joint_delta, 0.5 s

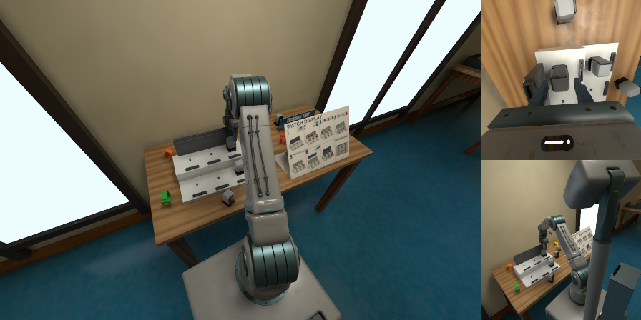R joints 20 47 1 75 1 59 77, 645 -192 183, -1 4 -100, -99 11 1, 51. Torso joints 596. Base. Camera -7 113 786, 59 -32 -74, -47 -88 0

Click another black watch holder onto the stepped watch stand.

R571519495484491491394512 B500500500
